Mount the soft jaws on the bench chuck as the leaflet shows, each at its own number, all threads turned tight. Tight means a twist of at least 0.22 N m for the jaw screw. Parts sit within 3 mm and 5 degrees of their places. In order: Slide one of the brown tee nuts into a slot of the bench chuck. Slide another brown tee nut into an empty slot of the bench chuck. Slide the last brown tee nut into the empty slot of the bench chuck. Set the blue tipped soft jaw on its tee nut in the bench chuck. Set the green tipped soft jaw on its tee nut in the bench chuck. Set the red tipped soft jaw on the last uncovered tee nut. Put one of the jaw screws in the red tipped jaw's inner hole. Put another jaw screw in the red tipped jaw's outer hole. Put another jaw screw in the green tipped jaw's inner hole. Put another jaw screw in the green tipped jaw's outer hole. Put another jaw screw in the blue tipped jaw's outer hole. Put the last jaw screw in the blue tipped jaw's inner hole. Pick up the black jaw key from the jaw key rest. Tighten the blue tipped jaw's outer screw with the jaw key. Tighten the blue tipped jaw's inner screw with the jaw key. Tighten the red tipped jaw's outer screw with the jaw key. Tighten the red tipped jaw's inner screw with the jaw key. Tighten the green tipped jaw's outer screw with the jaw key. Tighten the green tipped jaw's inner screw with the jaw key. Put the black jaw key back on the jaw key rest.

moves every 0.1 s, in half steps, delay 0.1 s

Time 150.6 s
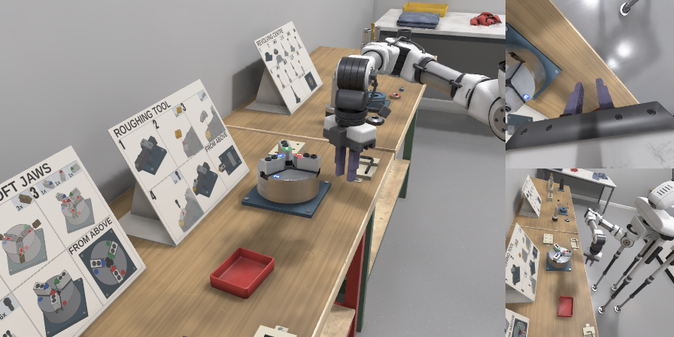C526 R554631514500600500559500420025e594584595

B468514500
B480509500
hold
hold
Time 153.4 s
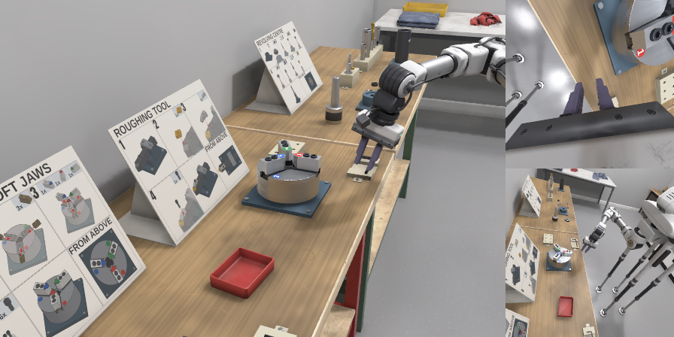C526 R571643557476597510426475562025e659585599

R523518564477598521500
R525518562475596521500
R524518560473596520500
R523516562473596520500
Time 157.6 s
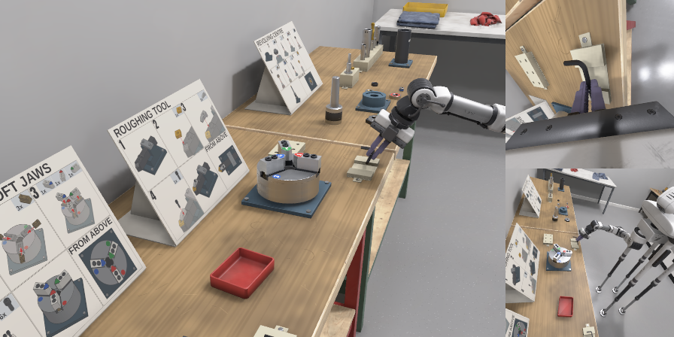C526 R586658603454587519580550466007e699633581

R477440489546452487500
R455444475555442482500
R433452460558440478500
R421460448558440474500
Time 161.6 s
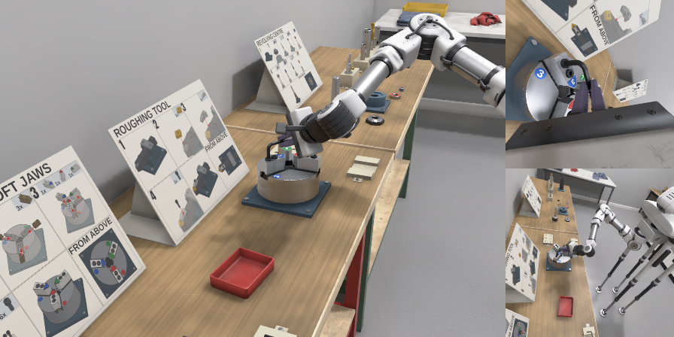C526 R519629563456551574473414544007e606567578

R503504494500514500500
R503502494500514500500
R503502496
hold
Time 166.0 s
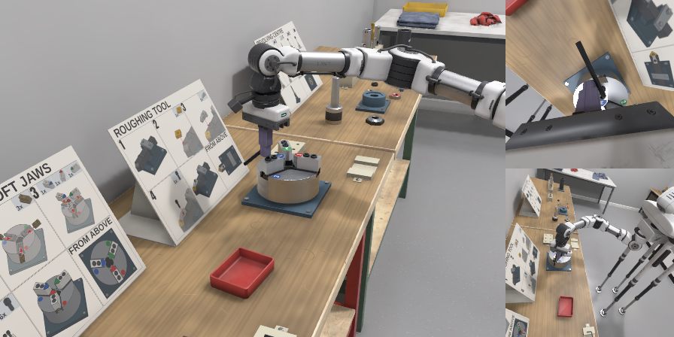C526 R506631548501600500428500569000e593585574

R479502592500482502500
R530500589500482502500
R567500564500482500500
R588500519502482500500
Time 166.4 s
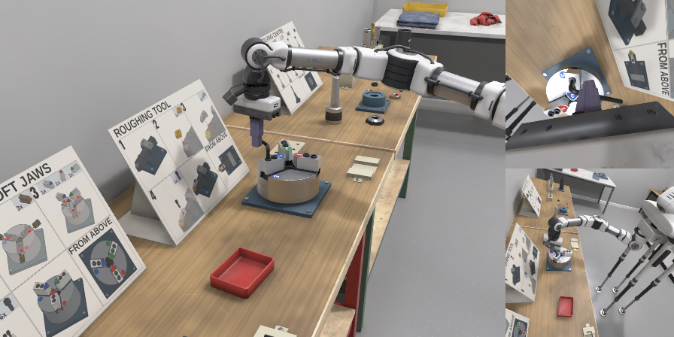C526 R505631565500600500419500558000e592585572

R587500472500482500500
R559500430500482500500
R519500408500482498500
R468502413500482498500
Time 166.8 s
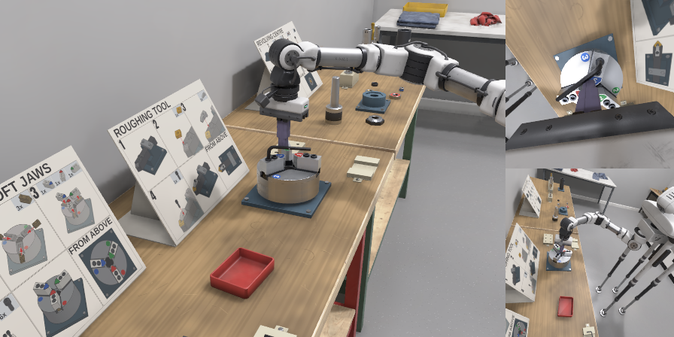C526 R520631557499600500412499547000e606585584

R430502437498482500500
R411502483498482500500
R413500530500482500500
R443500571500482500500
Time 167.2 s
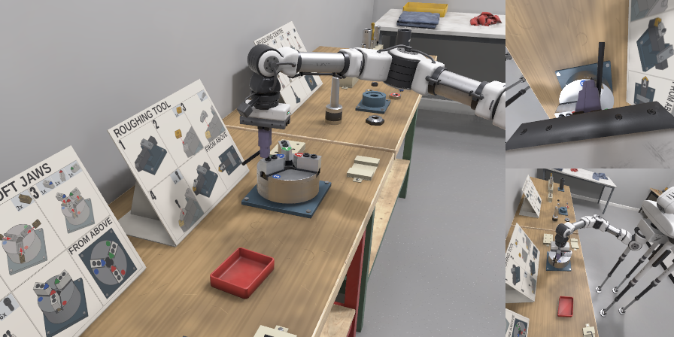C526 R505632548500600500406500534000e593585573

R485502593500482502500
R534500588500482502500
R572500563502482502500
R589500513502482500500
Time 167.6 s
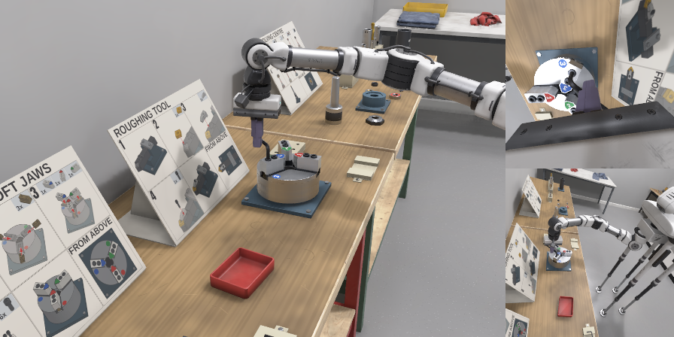C526 R506632565500600499402500521000e592585573

R586500466500482500500e569508554
R555500427500482498500e531508523
R513500407500484498500
R464500414500482498500
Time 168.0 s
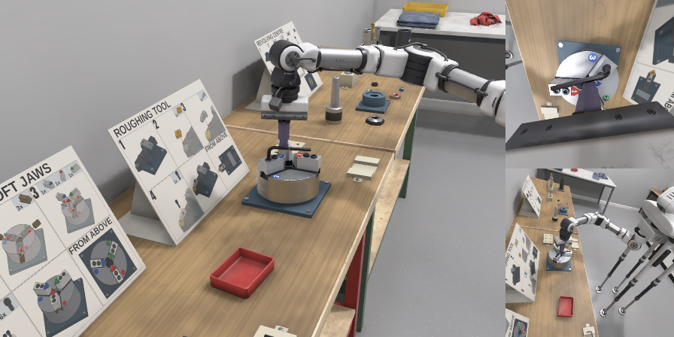C526 R520632556500600500400500508000e606586584

R428500441498482500500
R411502489498482500500
R414502534500482500500
R447502573500482500500
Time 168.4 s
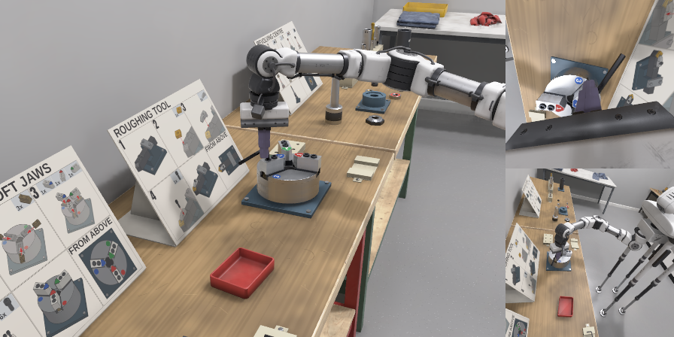C526 R505632548501600500400501495000e593586573

R489500593500482502500
R540500587502484502500
R574500559502482502500
R590500509500482500500
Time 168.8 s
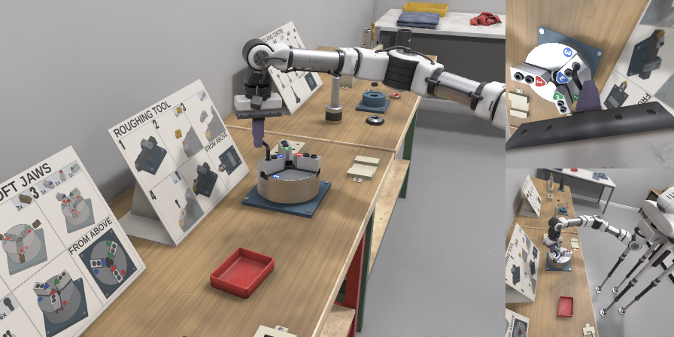C526 R506632565500600500402500482000e593586573

R584500462500482500500
R551500425500482500500
R509500406500482498500
R460502415500482498500
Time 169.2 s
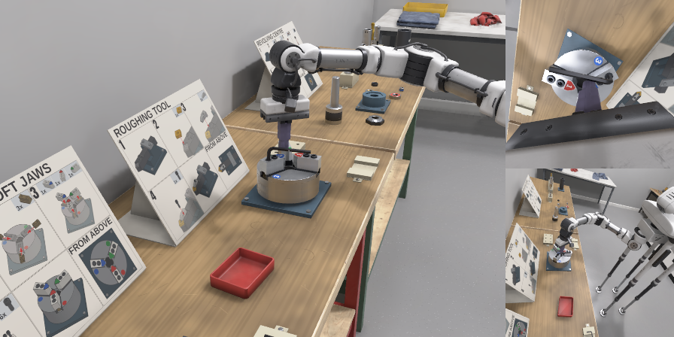C526 R520632556499600500405499468000e606586584

R423502444500484498500
R410502495498490500500
R416500538
R448500569
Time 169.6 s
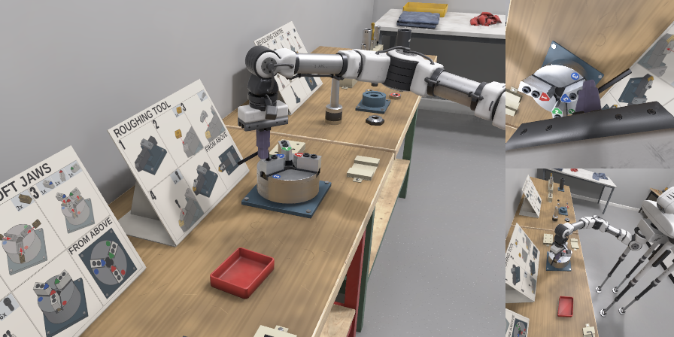C526 R504632549500600500409500459000e592586573

R482500580
R510502570
R519500547
R510490514
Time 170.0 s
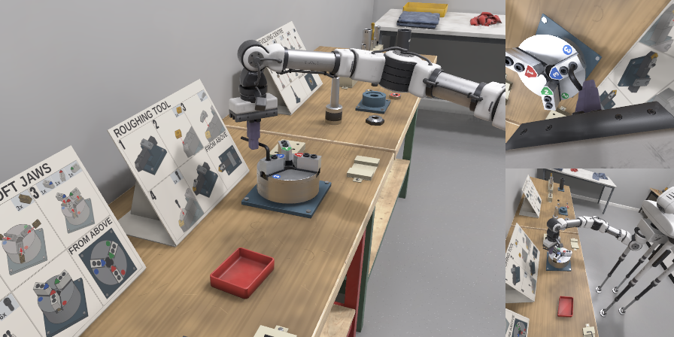C526 R502633563500600499409500459000e590586570

R498480486502500500526
R507476469
R523476469
R537484479
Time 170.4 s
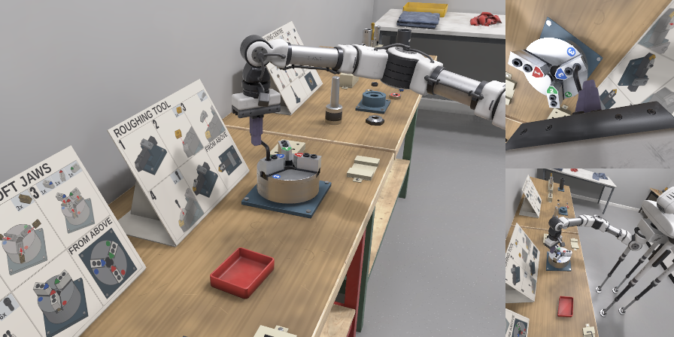C526 R503629560500600500409500459002e591584571

R540494486e526506528
R527500494
hold
hold
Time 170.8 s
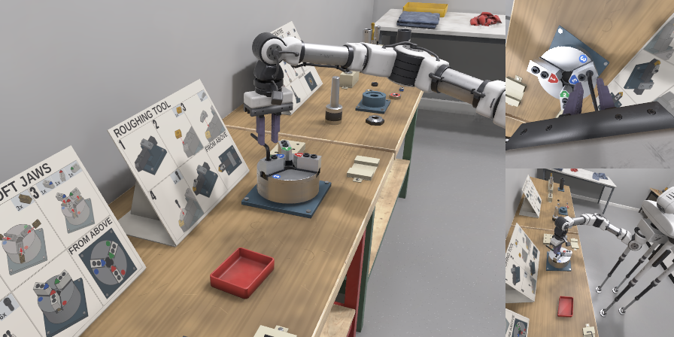C526 R510627557500600500409500459026e597584577

hold
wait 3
R498500502
hold
hold
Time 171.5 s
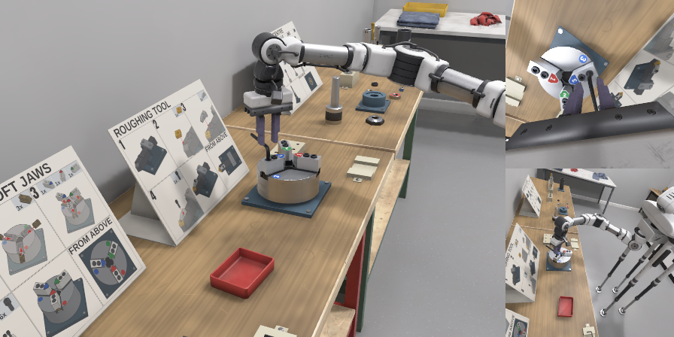C526 R510627558500600500409500459026e597584577

hold
R500520498496502497497
R500538498494504497500
R500536500
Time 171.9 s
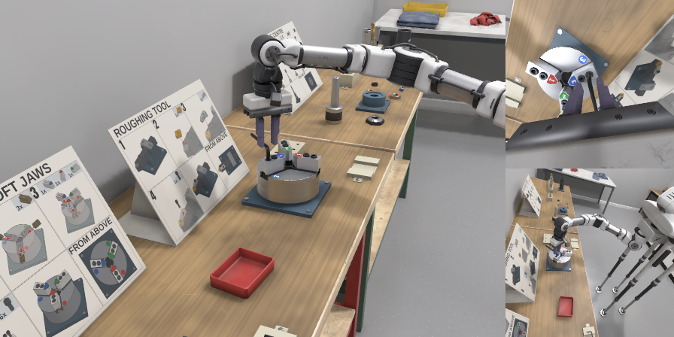C526 R510630557501600499408500460026e596585576

R500522500498502500497
R500510500
R500504500500500500480
R500502500
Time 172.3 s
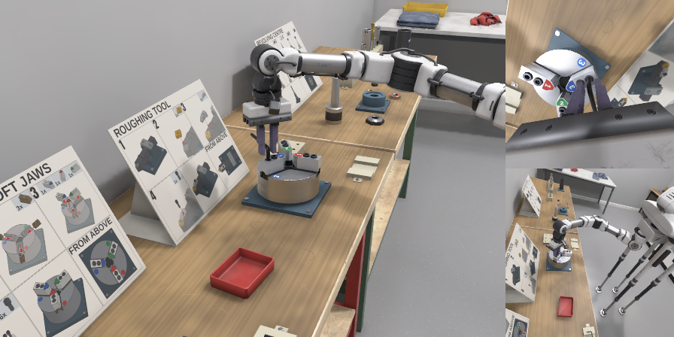C526 R510634557501600497408500462014e596588577

hold
hold
R500502500500508500500
R502502500504542501500
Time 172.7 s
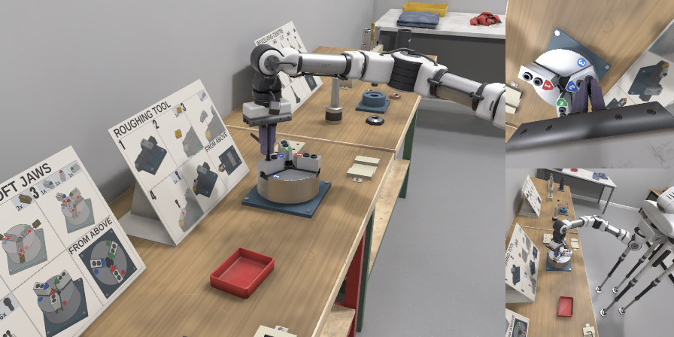C526 R510634557501600497408500462008e596588577

R504502501506580501500
R504502501504600501500
R504504501500596500500
R502502500498562500500
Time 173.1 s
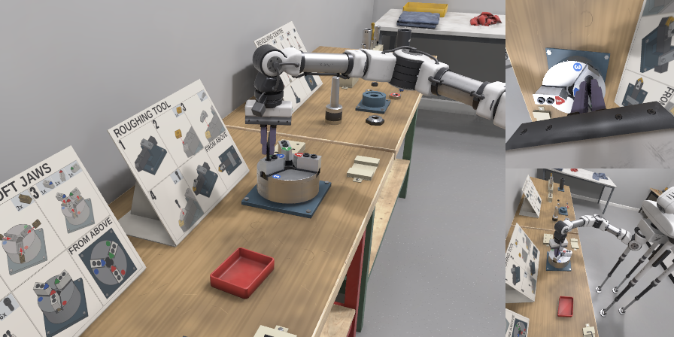C526 R510634557500600500402500518008e597587578

hold
hold
R500502500500502500500
hold
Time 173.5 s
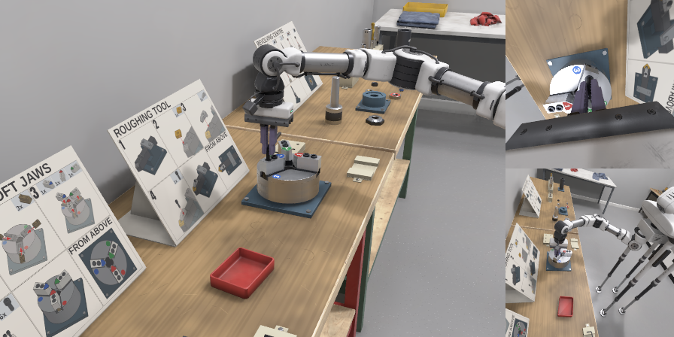C526 R510634557500600500407500535008e598587578

hold
R500502500500520500500
R500502500500536500500
R500502500500528500500
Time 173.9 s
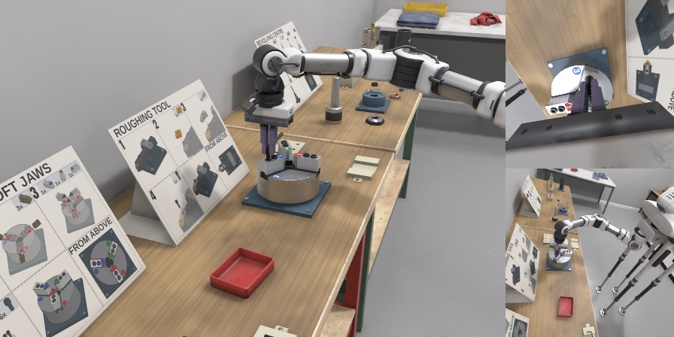C526 R511634557500600500410500544008e598587578

hold
hold
R500502500500518500500
R500502500500532500500
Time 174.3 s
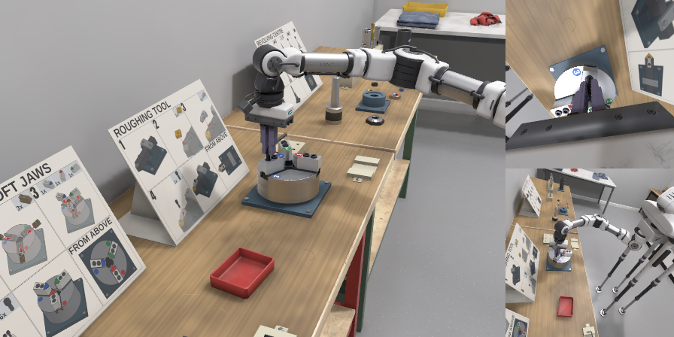C526 R511634557500600500414500552008e598586578

R500502500500526502500
hold
hold
R500502500500490500500
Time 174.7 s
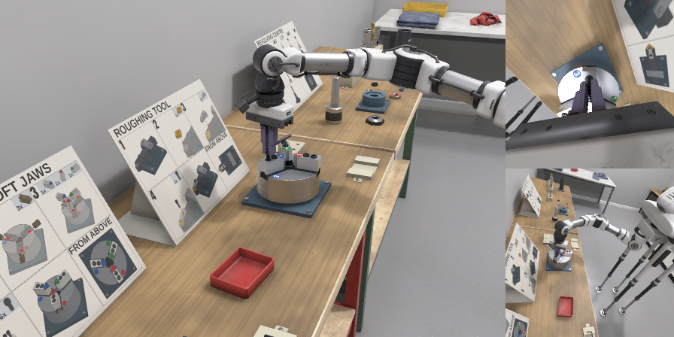C526 R511634557500600500422500563008e598586578

R500502500500478500500
R500500500500482500500
R500496500
R500488500
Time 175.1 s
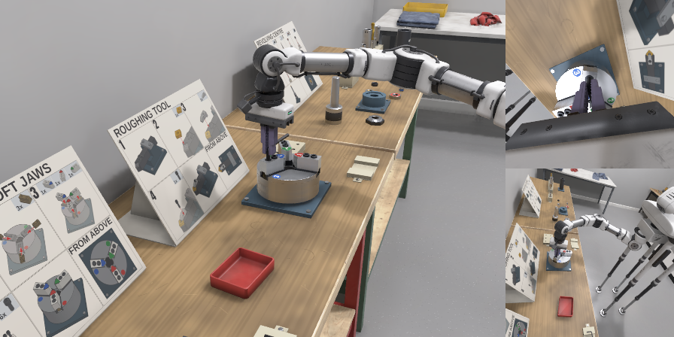C526 R511634557500600500416500555008e598586578

R500480500500498500500
R500480500
R500486500
R500492500
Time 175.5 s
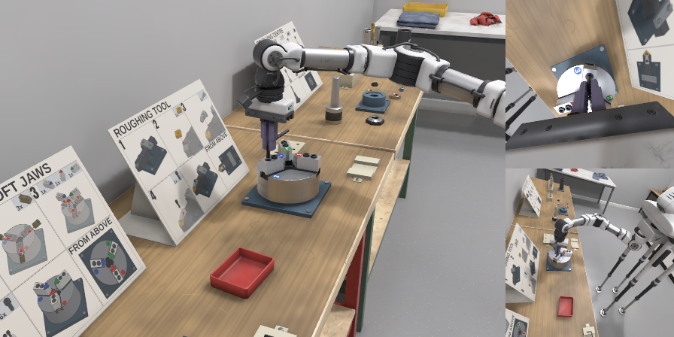C526 R511631557500600500416500554008e598585577

hold
hold
hold
R509500507493526507500
R518500513488550514500
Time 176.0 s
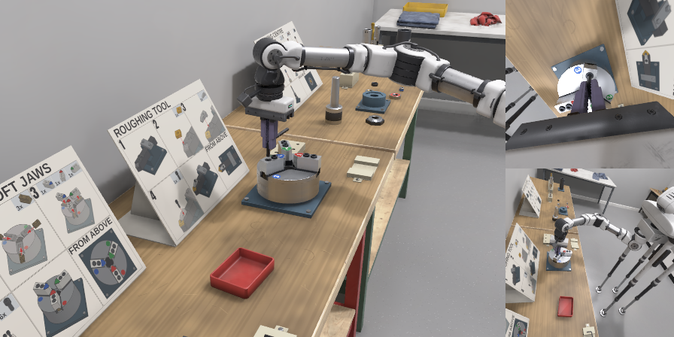C526 R511630557500600500416500554008e598584577

R524498516482560516500
R520500513482556514500
R511506508489536508500
R506512503
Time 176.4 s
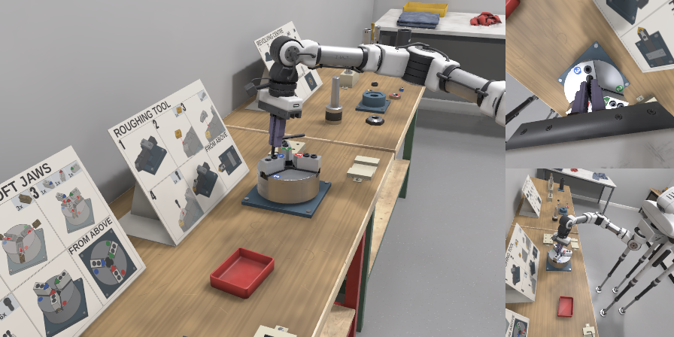C526 R515630560488599491443500582008e609587586

R504510501
R504506503
R503502505500500498500
R503502505503500494500
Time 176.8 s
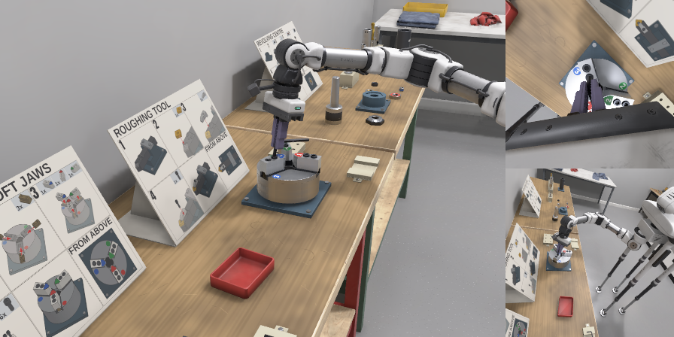C526 R516632560486598490448501585008e611589587

R500502502510500487500
R498502500515498480500
R496502499515496482500
R496502499512490486500
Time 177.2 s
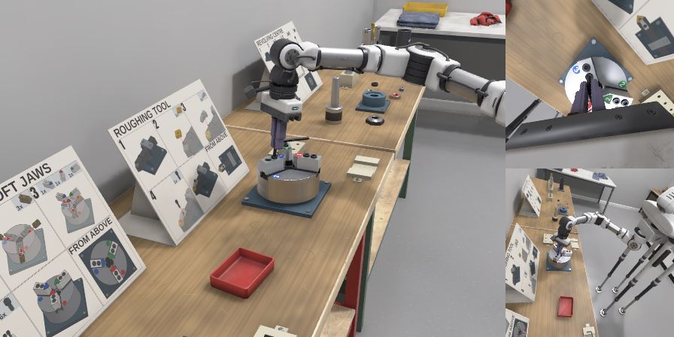C526 R516632560494600495447501585008e606586584

R496498499507480493500
R498498500502472498500
R498500502
R498500500500500502500
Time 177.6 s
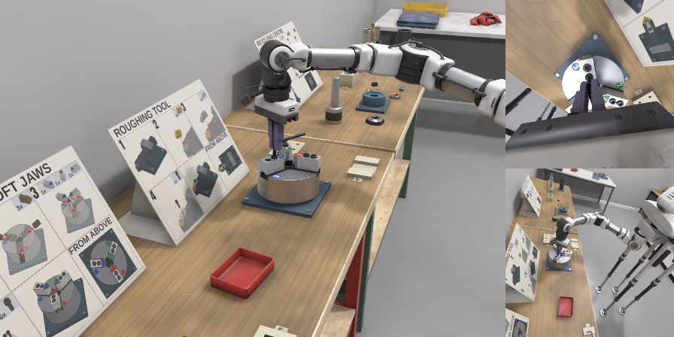C526 R515632560501600500436500577008e602584581

R498502500500510500500
R498504500500512500500
R500506500500514500500
R498504500500514502500
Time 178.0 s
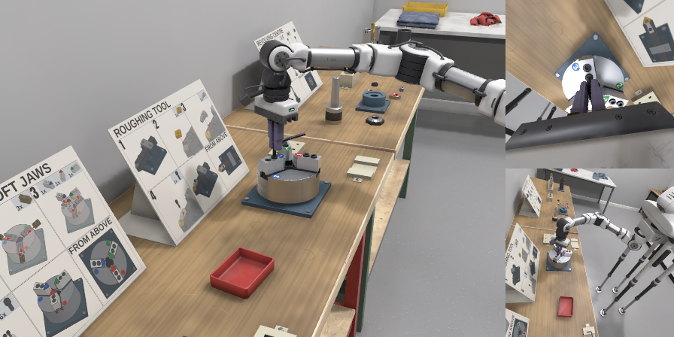C526 R515632560501600500439501579008e602584581

hold
R498502500
hold
hold
R498502500500502500513
